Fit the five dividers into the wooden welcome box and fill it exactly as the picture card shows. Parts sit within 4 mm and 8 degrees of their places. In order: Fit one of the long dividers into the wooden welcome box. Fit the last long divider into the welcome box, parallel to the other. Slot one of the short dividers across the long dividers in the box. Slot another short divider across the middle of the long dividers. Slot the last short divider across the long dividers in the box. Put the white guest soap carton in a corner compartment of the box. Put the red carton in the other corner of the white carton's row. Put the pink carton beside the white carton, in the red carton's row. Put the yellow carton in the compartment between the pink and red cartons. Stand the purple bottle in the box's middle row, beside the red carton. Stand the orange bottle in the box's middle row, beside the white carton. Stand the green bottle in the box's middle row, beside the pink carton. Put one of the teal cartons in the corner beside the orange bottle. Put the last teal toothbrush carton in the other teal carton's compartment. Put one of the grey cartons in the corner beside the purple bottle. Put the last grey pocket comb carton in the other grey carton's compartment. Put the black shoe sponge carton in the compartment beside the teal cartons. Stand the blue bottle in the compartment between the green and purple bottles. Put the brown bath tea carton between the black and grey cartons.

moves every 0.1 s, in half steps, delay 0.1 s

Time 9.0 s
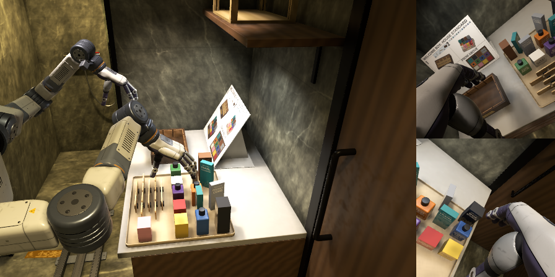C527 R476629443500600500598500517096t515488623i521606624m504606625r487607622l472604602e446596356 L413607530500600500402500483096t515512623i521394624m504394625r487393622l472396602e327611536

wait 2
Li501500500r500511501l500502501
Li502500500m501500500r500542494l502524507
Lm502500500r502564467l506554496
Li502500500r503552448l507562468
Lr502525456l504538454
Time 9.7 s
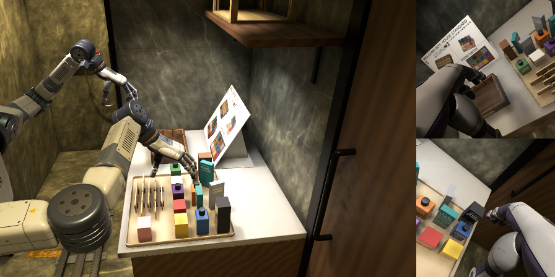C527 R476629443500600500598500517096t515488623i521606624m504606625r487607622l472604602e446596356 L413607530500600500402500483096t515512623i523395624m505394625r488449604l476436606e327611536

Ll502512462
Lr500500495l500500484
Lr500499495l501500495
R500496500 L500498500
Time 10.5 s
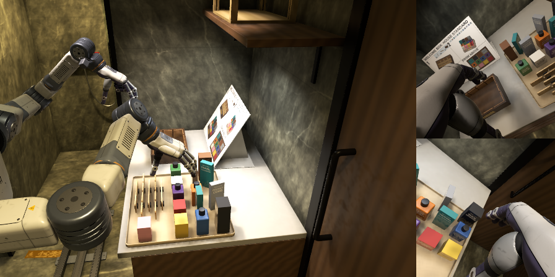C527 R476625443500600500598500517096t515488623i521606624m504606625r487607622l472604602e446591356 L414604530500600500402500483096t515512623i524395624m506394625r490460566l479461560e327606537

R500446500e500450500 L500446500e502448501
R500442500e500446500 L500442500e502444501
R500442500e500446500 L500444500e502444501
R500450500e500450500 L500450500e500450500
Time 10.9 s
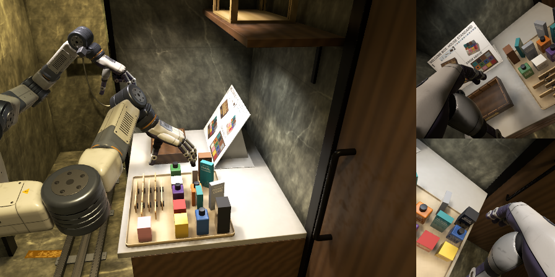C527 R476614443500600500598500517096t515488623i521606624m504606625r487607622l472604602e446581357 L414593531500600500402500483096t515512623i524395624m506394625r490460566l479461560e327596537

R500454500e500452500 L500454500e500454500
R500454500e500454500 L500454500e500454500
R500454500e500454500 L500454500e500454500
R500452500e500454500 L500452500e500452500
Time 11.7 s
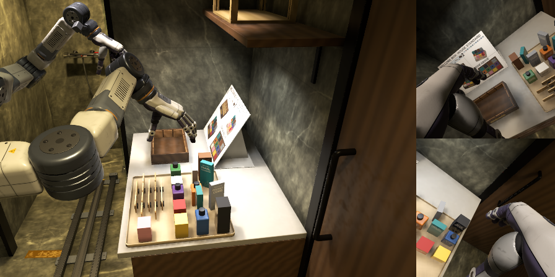C527 R476595443500600500598500517096t515488623i521606624m504606625r487607622l472604602e446562357 L414574531500600500402500483096t515512623i524395624m506394625r490460566l479461560e328577537

R500458500e500458500 L500460500e500460500
R500460500e500462500 L500460500e500460500
R500462500e500460500 L500460500e500460500
R500462500e500460500 L500460500e500460500
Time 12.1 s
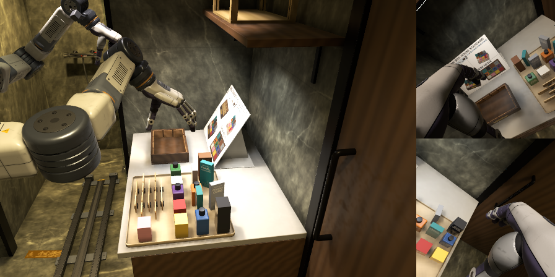C527 R476587443500600500598500517096t515488623i521606624m504606625r487607622l472604602e446554357 L414565531500600500402500483096t515512623i524395624m506394625r490460566l479461560e327569537

R500462500e500462500 L500462500e500462500
R500464500e500464500 L500466500e498464499
R500474500e501470498 L500474500e497472497
R500486500e501480498 L500486500e499482498
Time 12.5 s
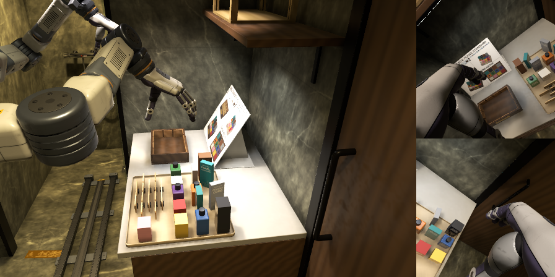C527 R476580443500600500598500517096t515488623i521606624m504606625r487607622l472604602e446547356 L414558531500600500402500483096t515512623i524395624m506394625r490460566l479461560e327562537

hold
hold
hold
L500498500
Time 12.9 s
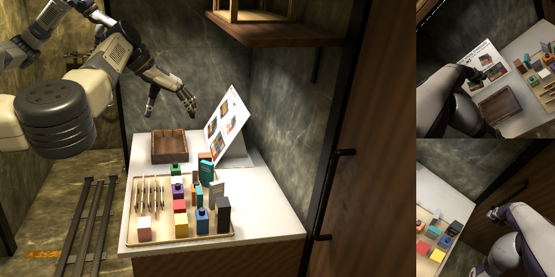C527 R476579443500600500598500517096t515488623i521606624m504606625r487607622l472604602e446546356 L414557530500600500402500483096t515512623i524395624m506394625r490460566l479461560e327561536

hold
B500501499
B500510491
B500524479
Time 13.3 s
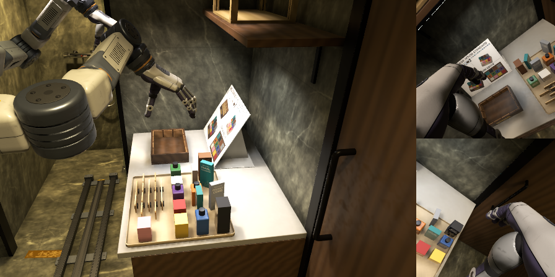C527 R476579442500600500599500517096t515488623i521606624m504606625r487607622l472604602e446546357 L414557530500600500401500484096t515512623i524395624m506394625r490460566l479461560e328561538

B500540466
B499551456
B496556452
B494555453
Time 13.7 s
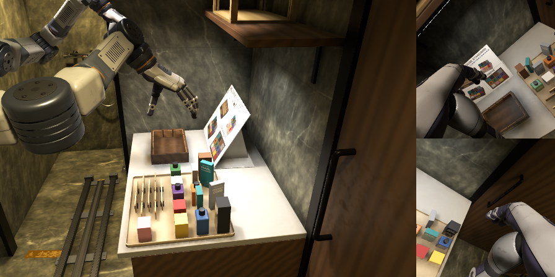C527 R477579446500600500600500504096t515488623i521606624m504606625r487607622l472604602e436546363 L427557541500600500400500496096t515512623i524395624m506394625r490460566l479461560e342561557

B494548458
B495537466
B496521480
hold
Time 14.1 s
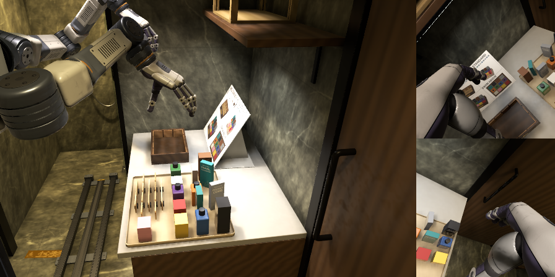C527 R476579448500600500600500494096t515488623i521606624m504606625r487607622l472604602e428546370 L436558548500600500400500506096t515512623i524395624m506394625r490460566l479461560e353561572

hold
hold
hold
hold
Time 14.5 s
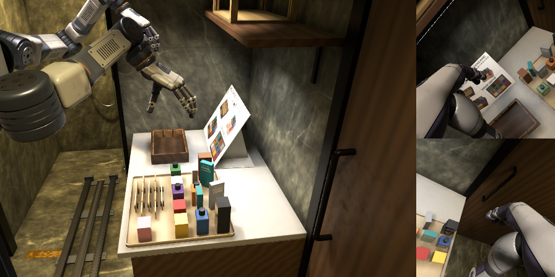C527 R476579446500600500600500494096t515488623i521606624m504606625r487607622l472604602e428546369 L436557545500600500400500506096t515512623i524395624m506394625r490460566l479461560e353561572

hold
L501502504 B500500500
L502508501500498500500
L504524501501494502500
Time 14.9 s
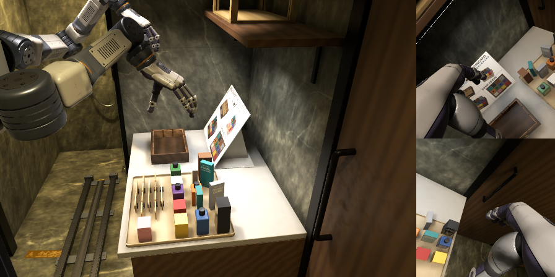C527 R477579447500600500600500495096t515488623i521606624m504606625r487607622l472604602e428546369 L436558547500600500400500505096t515512623i524395624m506394625r490460566l479461560e353561572

L508546508503490505500
L511570515502486507500e493534494
L512592518502482509500e494548490
L513610514504478509500e495558486
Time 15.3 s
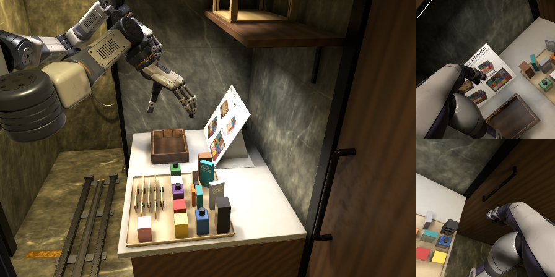C527 R477579447500600500600500494096t515488623i521606624m504606625r487607622l472604602e428546369 L438570549495600501400496496096t515512623i524395624m506394625r490460566l479461560e352567571

L512626503506478508500e492564481
L509634490508480508500e489572479
L504640476509482506500e489576472
L502642459509484504500e492580467
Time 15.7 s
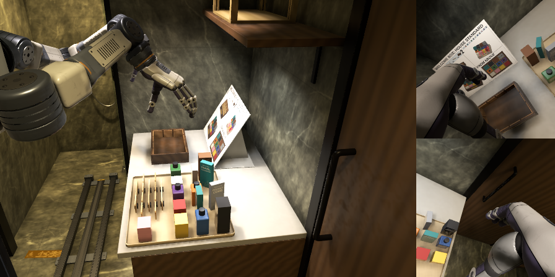C527 R477579447500600500600500494096t515488623i521606624m504606625r487607622l472604602e428546369 L439597548489599505402490481096t515512623i524395624m506394625r490460566l479461560e350581566

L501640442508488502500e492582461
L499632423507494498500e493582455
L499614409504498493500e494578451
L497600394503500490500e495576447
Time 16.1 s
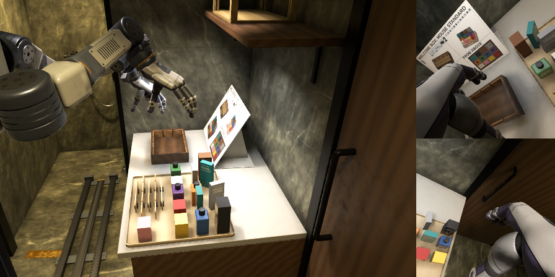C527 R477579447500600500600500495096t515488623i521606624m504606625r487607622l472604602e428546369 L439623534489599508403492475096t515512623i524395624m506394625r490460566l479461560e349597558

L495580383499504487500e498570444
L494562381498506485500e498562446
L495544383496506484500e499554448
L495530391494506484500e501546451
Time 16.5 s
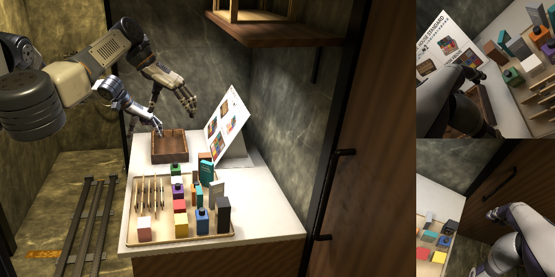C527 R477579447500600500600500494096t515488623i521606624m504606625r487607622l472604602e428546369 L439636511499600508402501478096t515512623i524395624m506394625r490460566l479461560e349610547

L493518399491506485500e501540457
L493508416493506486500e499532465
L494502436495506488500e501522473
L497500458496504493500e499514481
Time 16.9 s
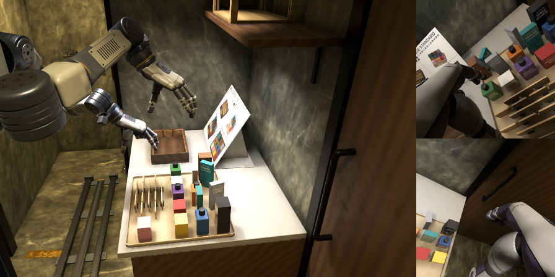C527 R477579447500600500600500494096t515488623i521606624m504606625r487607622l472604602e428546369 L438639493509600503402509482096t515512623i524395624m506394625r490460566l479461560e349617539

L498500477e501506490
Le501502496
hold
hold
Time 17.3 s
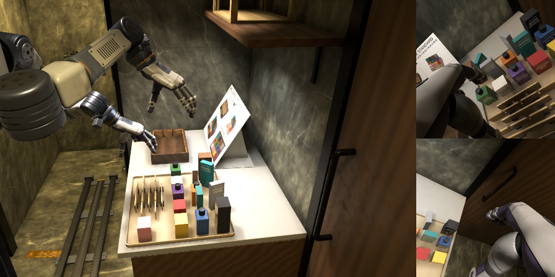C527 R477579447500600500600500495096t515488623i521606624m504606625r487607622l472604602e428546369 L438639490510599502402510483096t515512623i524395624m506394625r490460566l479461560e349618538

hold
L499518502t500496501i500506501m500505500
L500534500t500488501i500515501m500512500
L500546500501500498500t500489501i500514501m500512500
L500548500t500487500i500511500m500512500
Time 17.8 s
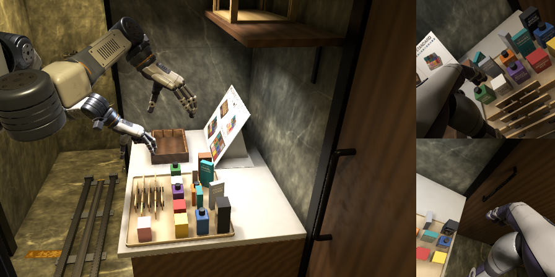C527 R477579447500600500600500494096t515488623i521606624m504606625r487607622l472604602e428546369 L438643490510599502402510483086t515504624i524406626m506402625r490460566l479461560e347618537

L498550501t500488500i500511500m500512500
L500548500499500498500t500487500i500511500m500512500
L500548500t500487500i500511500m500512500
L500550500t500489500i500512500m500512500
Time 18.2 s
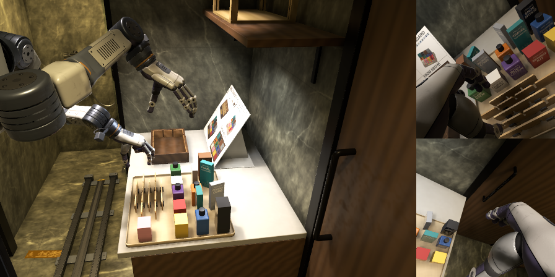C527 R477579447500600500600500494096t515488623i521606624m504606625r487607622l472604602e428546369 L438653490512599502402512483057t515490624i524419626m506417625r490460566l479461560e342619536

L500548500501500498500t500490500i500512500m500512500
L500548500t500491500i500513500m500512500
L498548499501502498500t500491500i500513500m500512500
L500548500t500490500i500507500m500511500
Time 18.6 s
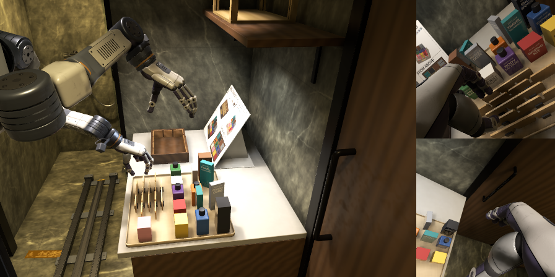C527 R477579447500600500600500494096t515488623i521606624m504606625r487607622l472604602e428546369 L438662490512599502402513483030t515477624i524434626m506431625r490460566l479461560e339620534

L500544500501500498500t500490500i500505500m500505500e493504494
L499538502t500499499i500503499
L500524500t501491497i499507498m500505498r500500498l500499499
L500510500t500497500i500501500m500502500r500499500l501500500
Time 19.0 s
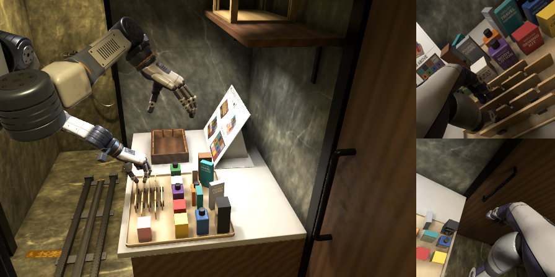C527 R477579447500600500600500494096t515488623i521606624m504606625r487607622l472604602e428546369 L438671490513599502402513483014t515469624i524441625m506439625r490460566l479461560e338621533

Lt500492498i499503499m500504498r500500499l500500499
Lt501485495i499507497m500507497r500500497l500500498
Lt499501501i500498500m500499500r500500501l500500501
L500508500t500500501i500499500m500500501r500499500l501500500
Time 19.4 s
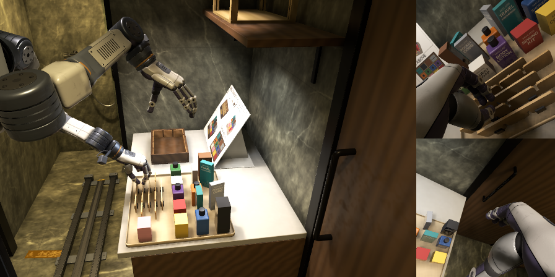C527 R477579447500600500600500494096t515488623i521606624m504606625r487607622l472604602e428546369 L438671490513599502402514483000t516457621i523447623m506446623r490460564l478461558e338621532

L501520498501500498500t500502501m500499501r500500497l501499498
L501530498t500504501i500497501m500498501r500500501l500500501
L501528498
L500524500r500500502l500500502
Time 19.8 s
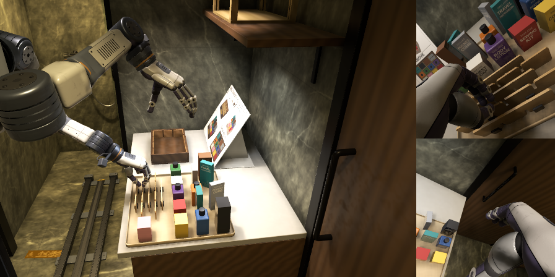C527 R477579447500600500600500495096t515488623i521606624m504606625r487607622l472604602e428546369 L438675490514599503402514483004t515462623i523443625m506443624r490460564l479461558e338622530

L500522500t500502501r500500501l500500501
L499518502
L500510500
hold
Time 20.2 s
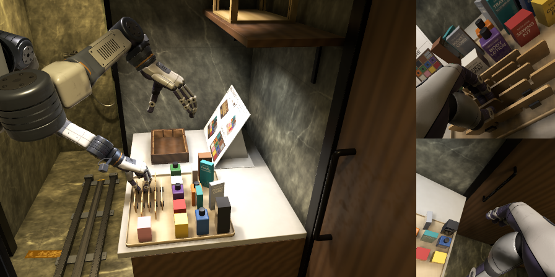C527 R477579447500600500600500495096t515488623i521606624m504606625r487607622l472604602e428546369 L438679490514599503402514483008t515465624i523441625m506441625r490460566l478461560e337622529

hold
hold
Lt500496500i500504500m500504500
hold
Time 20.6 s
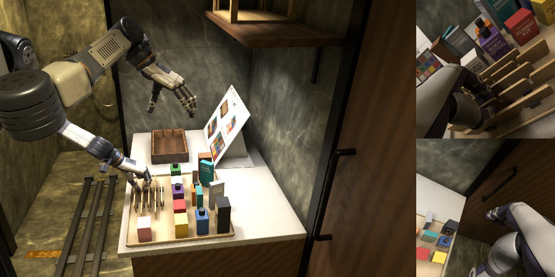C527 R477579447500600500600500495096t515488623i521606624m504606625r487607622l472604602e428546369 L438679490514599503402515483007t515464624i523442625m506442625r490460566l478461560e337622529

Lt500495500i500505500m500504500
Lt500496500i500505500m500505500
Lt500498499i500501499m500501499
Lt501494498i499502499m500502499r500500498l501500498
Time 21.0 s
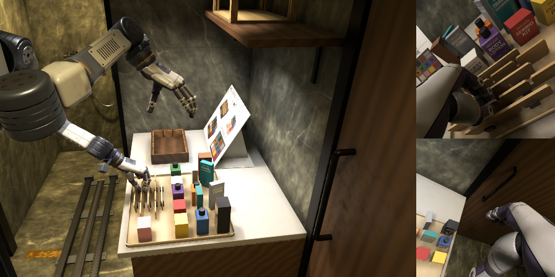C527 R477579447500600500600500494096t515488623i521606624m504606625r487607622l472604602e428546369 L438679490514599503402515483001t515462625i524446626m506446626r490460566l478461560e337622529

L499490502r500500497
L500468500t501493498i499504499m500503499l501500497
L501446504r500500497
L502432509r500500497l500500497e510482532
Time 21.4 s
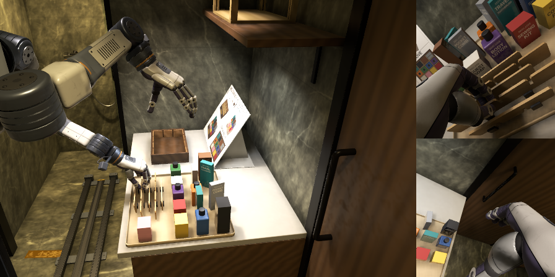C527 R477579447500600500600500495096t515488623i521606624m504606625r487607622l472604602e428546369 L438674490514599503402515483000t515461624i523445626m506445625r490460563l479461557e337622531

L505432528e513472545
L511440553e513462555
L515456578499500502500r500499498l500499499e508452564
L518470598
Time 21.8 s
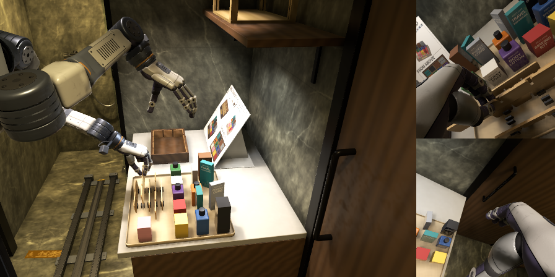C527 R477579447500600500600500494096t515488623i521606624m504606625r487607622l472604602e428546369 L440662499514599503402514483000t515461624i523445626m506445625r490460561l479461555e339614541

L521480609499500502500
L522486615499500502500
L523488618499500502500
L523490618499500502500
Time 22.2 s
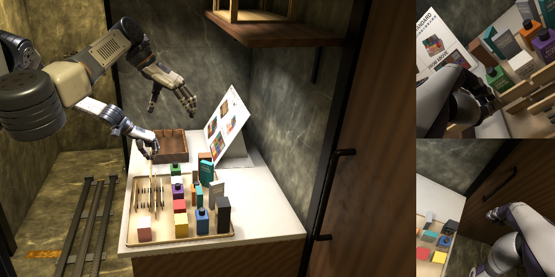C527 R477579447500600500600500495096t515488623i521606624m504606625r487607622l472604602e428546369 L444659522513599502402513483000t515461624i523445626m506445625r490459560l478460554e340601555

L523490618499500502500
L524492616e518422548
L523492618
L523490618499500502500
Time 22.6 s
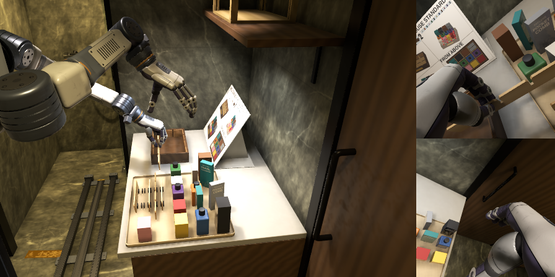C527 R477579447500600500600500495096t515488623i521606624m504606625r487607622l472604602e428546369 L448657545512599502402512484000t515461624i523445626m506445625r490459560l478460554e344585564

L521490617
L523490618
L524492616501498502500
L524492616
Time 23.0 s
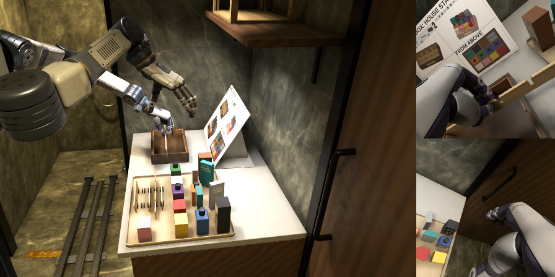C527 R477579447500600500600500494096t515488623i521606624m504606625r487607622l472604602e428546369 L453656568510599501402510483000t515461624i523445626m506445625r490459560l478460554e352571570

L521500611
L517512600
L514528572
L507542535499500502500
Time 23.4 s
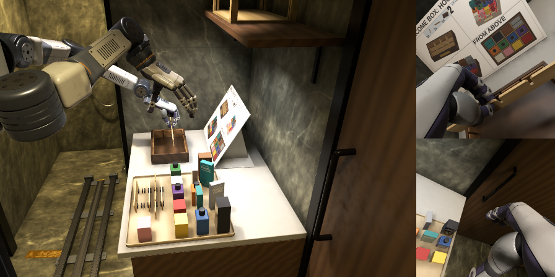C527 R477579447500600500600500494096t515488623i521606624m504606625r487607622l472604602e428546369 L456657588510600502402510483000t515461624i523445626m506445625r490459560l478460554e358572569

L501540511
L500522500
hold
hold
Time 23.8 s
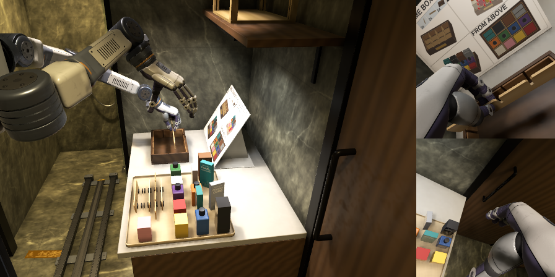C527 R477579447500600500600500494096t515488623i521606624m504606625r487607622l472604602e428546369 L457663589509600501402509483000t515461624i523445626m506445625r490459560l478460554e359578567

hold
hold
L502502501
L502504501501500502500
L502506501503500503500
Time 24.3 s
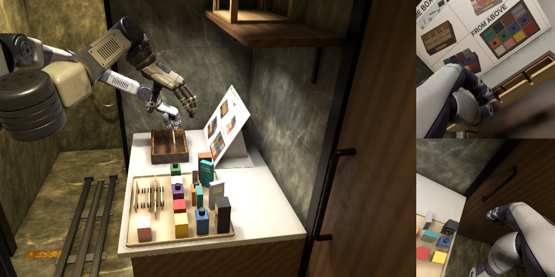C527 R477579447500600500600500495096t515488623i521606624m504606625r487607622l472604602e428546369 L457663589509600502402509483000t515461624i523445626m506445625r490459560l478460554e359579567

L502506501503500503500
L502506501503500505500
L502506501503500505500
L502508501
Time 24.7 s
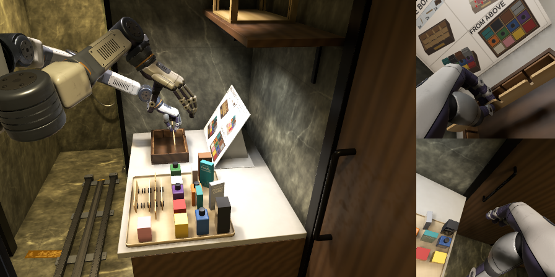C527 R477579447500600500600500494096t515488623i521606624m504606625r487607622l472604602e428546369 L457664590506600504402506483000t515461624i523445626m506445625r490459560l478460554e360579566

L500512500
L500512500
L500510500
L501506498
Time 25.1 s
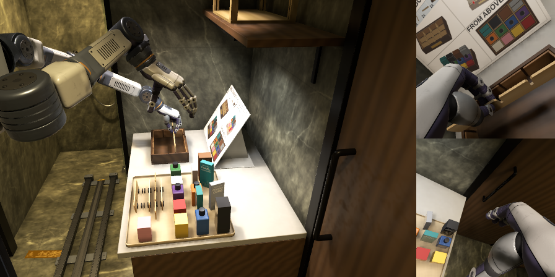C527 R477579447500600500600500494096t515488623i521606624m504606625r487607622l472604602e428546369 L457666590505600504402506483000t515461624i523445626m506445625r490459560l478460554e361581566

L499502496
hold
L500502500498500499500
L500504500
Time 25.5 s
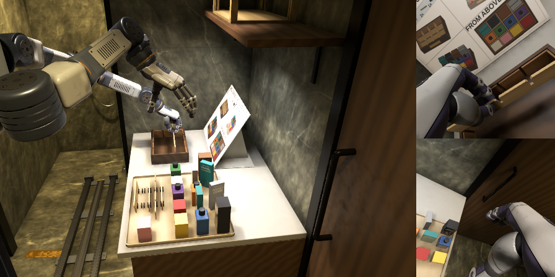C527 R477579447500600500600500495096t515488623i521606624m504606625r487607622l472604602e428546369 L457667589505600504402506483000t515461624i523445626m506445625r490459560l478460554e361582565

L499504502496500499500
L499506502496500499500
L499506502496500499500
L501504502
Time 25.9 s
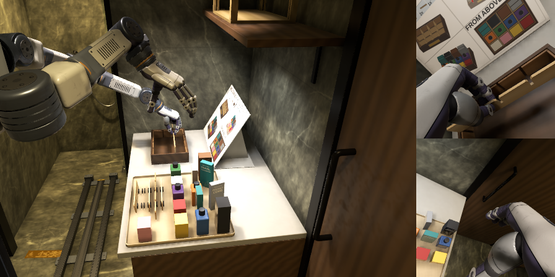C527 R477579447500600500600500494096t515488623i521606624m504606625r487607622l472604602e428546369 L457668589506600502402506483000t515461624i523445626m506445625r490459560l478460554e361583565

hold
L499502502
hold
hold
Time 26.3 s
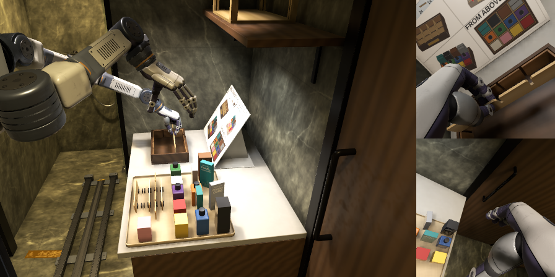C527 R477579447500600500600500494096t515488623i521606624m504606625r487607622l472604602e428546369 L457668590506600501402506483000t515461624i523445626m506445625r490459560l478460554e361584564

L500500500
hold
L500502500t501490497i499505498m500505498r500499499l500500499
L500504500t501484494i499508497m499508496l500499499
L501508498t501483494i498509497r500499498l500499498
L500510500m499508496
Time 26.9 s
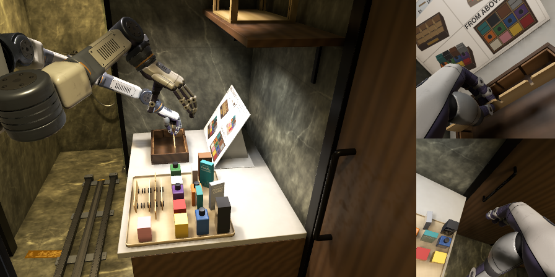C527 R477579447500600500600500494096t515488623i521606624m504606625r487607622l472604602e428546369 L457669590506600501402506483000t515460624i524446626m506446625r490458559l478459553e361584564

L500512500r499499498l500499498
L499512502i499509496
L499512502
L499512502
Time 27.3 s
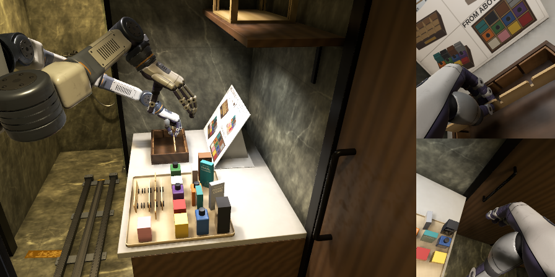C527 R477579447500600500600500494096t515488623i521606624m504606625r487607622l472604602e428546369 L457671590506600501402506483000t515460624i524446625m506446625r490458557l478458551e362586563

L500512500
L500512500
L500510500
L501510498
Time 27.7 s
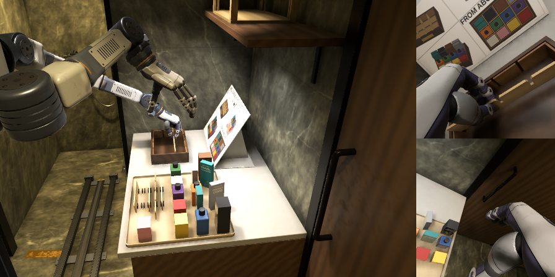C527 R477579447500600500600500495096t515488623i521606624m504606625r487607622l472604602e428546369 L457674590506600501402506483000t515460624i525446625m506446625r490458557l478458551e363588562

L500512500
L500512500
L500512500
L500510500
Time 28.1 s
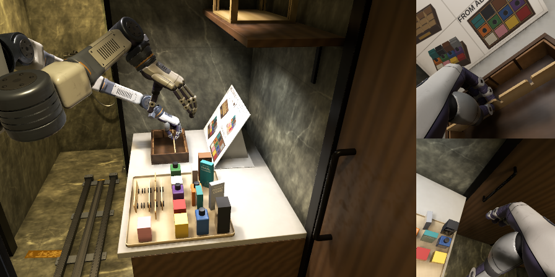C527 R477579447500600500600500495096t515488623i521606624m504606625r487607622l472604602e428546369 L457676590506600501402506483000t515460624i525446625m506446625r490458557l478458551e363590561

L500510500
hold
hold
hold
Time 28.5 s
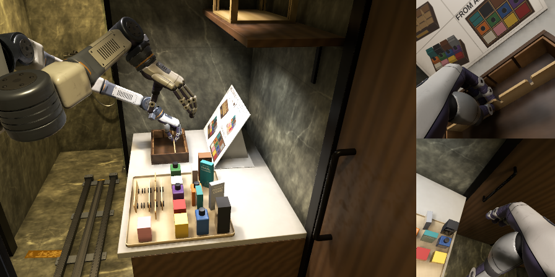C527 R477579447500600500600500495096t515488623i521606624m504606625r487607622l472604602e428546369 L457678590506600501402506483000t515460624i525446625m506446625r490458557l478458551e364591560

Lt502487495i498507497m500506497r500499499
Lt500496499i499502499m500502499r500500499
Lt500501500i500499500m500499500r500501500
Lt500503500i500497500m500497500r500500501
Lt500505500i500495500m500495500
Lt500506500i500494500m500494500r500502503l501502503
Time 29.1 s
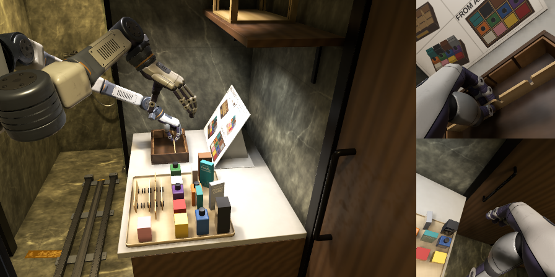C527 R477579447500600500600500494096t515488623i521606624m504606625r487607622l472604602e428546369 L457678590506600501402506483004t515463625i524444625m506444625r490458557l478458551e364591560

Lm500496500r500503504l500501503
Lt500502500i499498500r500501506l501502505
L500496500r500500505l500501503
L500476500r500501503
